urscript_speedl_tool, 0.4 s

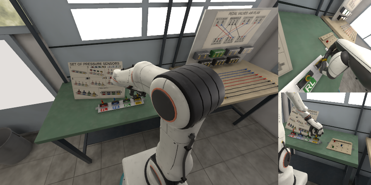R -10 578 546, -2 100 2, 82 0 57, 0, tips 25 51 154, 26 80 156, 9 64 89, -14 61 79, -31 60 72. Base. Camera 1492, 0 70 72, 100 0 0

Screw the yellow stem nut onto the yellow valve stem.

speedl(in_tool([0.000, -0.009, 0.003, -0.01, 0.00, 1.95]), a=5)
rq_move(255)
set_thumb([0.000, 0.000, 0.000])
set_index([0.000, 0.000, 0.000])
set_middle([0.000, 0.000, 0.000])
set_ring([0.000, 0.000, 0.000])
set_little([0.000, 0.000, 0.000])
set_base([0.000, 0.000, 0.000])
